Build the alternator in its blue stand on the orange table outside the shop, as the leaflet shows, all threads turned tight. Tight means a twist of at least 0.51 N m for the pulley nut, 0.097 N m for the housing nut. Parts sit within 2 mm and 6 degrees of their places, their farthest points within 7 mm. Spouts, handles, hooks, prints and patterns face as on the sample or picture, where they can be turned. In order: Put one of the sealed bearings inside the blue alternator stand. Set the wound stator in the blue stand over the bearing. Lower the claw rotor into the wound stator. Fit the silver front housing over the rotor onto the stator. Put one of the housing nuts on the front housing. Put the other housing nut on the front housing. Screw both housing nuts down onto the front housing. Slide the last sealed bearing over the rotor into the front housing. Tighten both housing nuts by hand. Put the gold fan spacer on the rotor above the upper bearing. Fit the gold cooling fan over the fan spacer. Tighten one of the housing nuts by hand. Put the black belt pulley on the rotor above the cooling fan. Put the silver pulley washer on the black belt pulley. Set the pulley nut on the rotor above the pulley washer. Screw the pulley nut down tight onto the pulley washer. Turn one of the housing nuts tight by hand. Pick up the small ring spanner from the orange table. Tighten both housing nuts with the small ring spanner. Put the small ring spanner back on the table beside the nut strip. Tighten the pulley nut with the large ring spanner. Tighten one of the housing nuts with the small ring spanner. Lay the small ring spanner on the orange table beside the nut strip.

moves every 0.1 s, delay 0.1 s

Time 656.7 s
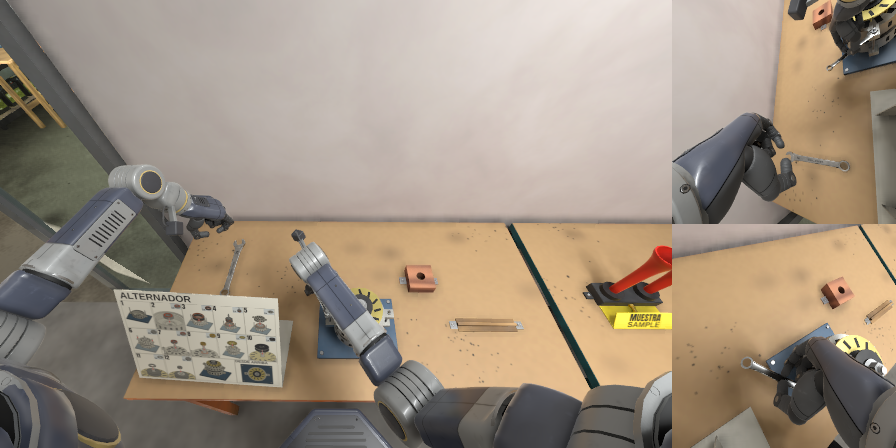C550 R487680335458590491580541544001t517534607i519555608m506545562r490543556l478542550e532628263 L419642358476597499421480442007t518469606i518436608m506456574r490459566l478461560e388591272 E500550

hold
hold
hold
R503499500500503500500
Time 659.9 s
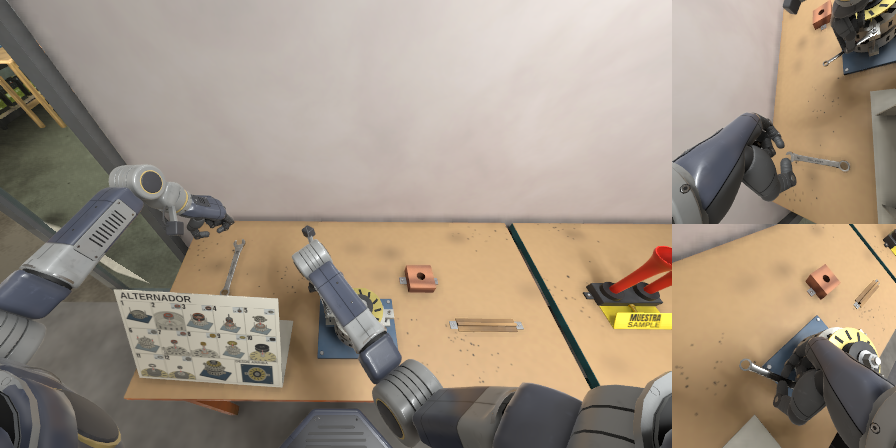C550 R490680336457590498586542528001t517534608i519554608m506545562r490543556l478542550e531628263 L420642358476597499421480442007t518469606i518436608m506456574r490459566l478461560e389591272 E500550

R499500498500493500500
R498500498500494500500
R497499499500496500500
R496498501
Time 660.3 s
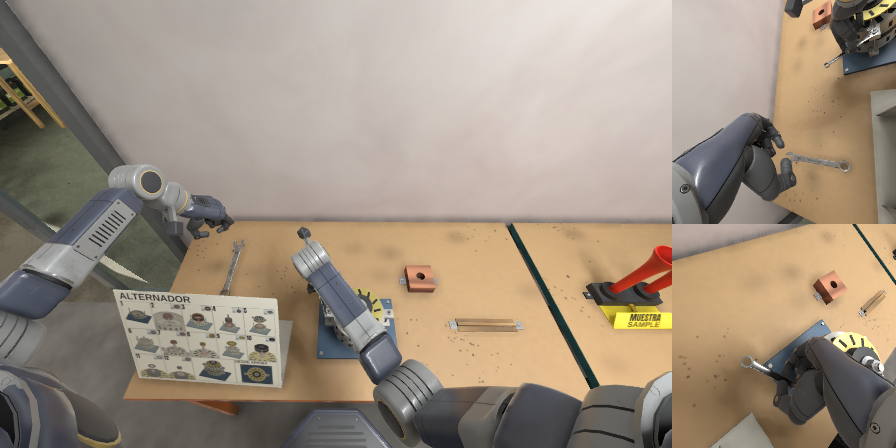C550 R488680336457590494583542536001t518534607i519554608m506545562r490543556l478542550e531628263 L419641358475597499421480442007t518469606i518436608m506456574r490459566l478461560e388591272 E500550

R496498502501498500500
R496497504
R496496505
R495495505500499501500
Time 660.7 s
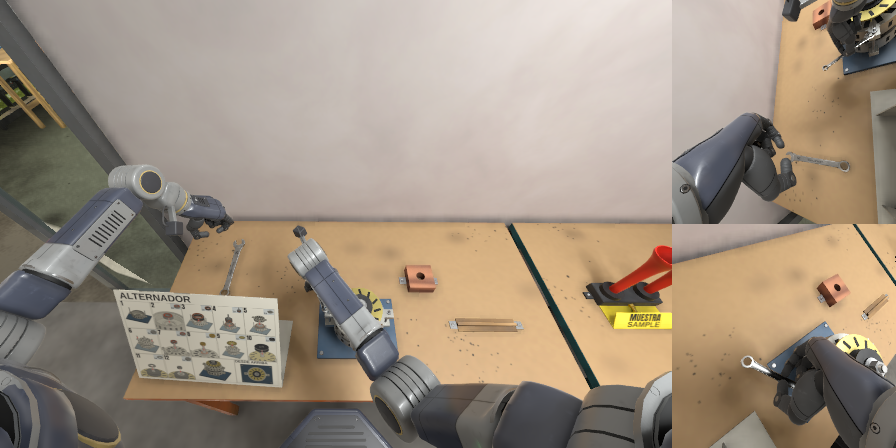C550 R486680338458590493583541538001t517535607i518555609m506545562r490543556l478542550e530627265 L419642358476597499421480442007t518469606i518436608m506456574r490459566l478461560e388591272 E500550

R494494505i501496497
R494493505500499500500 L501499498
R495493504 Le499497501
R498495502
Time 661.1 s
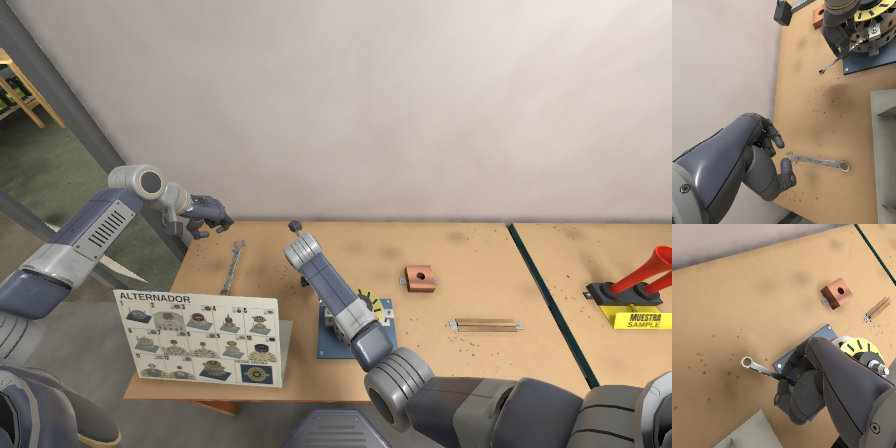C550 R483677340458590492582542539000t517536606i518556609m506545562r490543556l478542550e528625267 L419642358476597499421480442007t518469606i518436608m506456574r490459566l478461560e388591272 E500550

hold
hold
hold
hold
R501488501501497500500t501505498i501494497
